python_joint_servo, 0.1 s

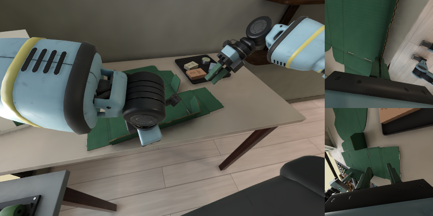R joints 126 59 -87 74 126 -83 8, 593 -347 86, 1 61 -79, 10 -79 -61, 44. L joints 145 6 -105 110 86 -77 18, 453 -33 49, 32 3 -95, -95 -6 -32, 2. Torso joints 256. Base. Head -17 48. Camera 234 -23 394, 64 -20 -74, -29 -96 0
right.servo_j([2.201, 1.032, -1.515, 1.284, 2.194, -1.446, 0.131])
right.gripper.move(0.044)
left.servo_j([2.535, 0.097, -1.831, 1.916, 1.499, -1.352, 0.320])
left.gripper.move(0.002)
torso.move(0.256)
base.move(0.000, 0.000, 0.000)
head.move(-0.298, 0.839)

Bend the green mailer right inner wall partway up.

right.servo_j([2.129, 1.075, -1.512, 1.166, 2.364, -1.548, -0.025])
right.gripper.move(0.043)
left.servo_j([2.527, 0.103, -1.832, 1.918, 1.497, -1.341, 0.315])
left.gripper.move(0.000)
head.move(-0.299, 0.837)
